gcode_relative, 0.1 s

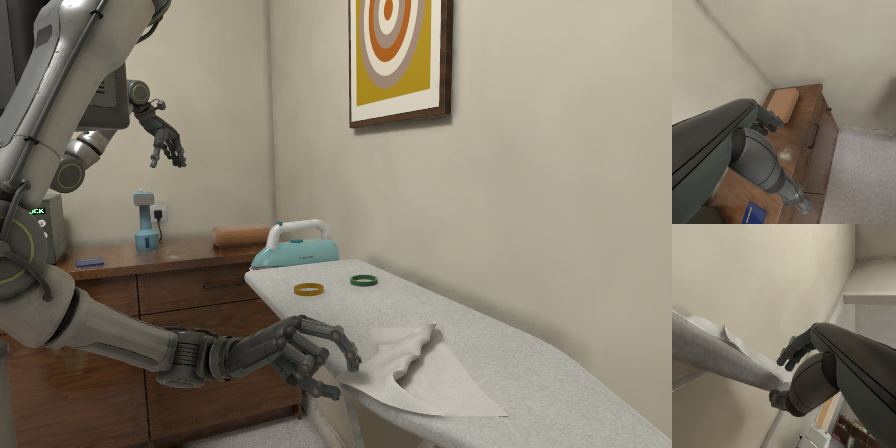R 102 -575 884, 12 -86 -50, 7 -50 86, 41, tips 18 26 148, 28 85 149, 8 85 149, -12 48 79, -25 46 71. L 729 266 1195, 0 0 -100, -100 0 0, 114, tips 18 13 147, 25 -124 148, 5 -124 149, -15 -125 145, -33 -123 122. Camera -483 -795 1205, 92 35 -15, 35 -93 -1

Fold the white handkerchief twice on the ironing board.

T1 G91 G1 X-0.1 Y-0.8 Z-0.1 A0.0 B0.0 C0.0 S40.5
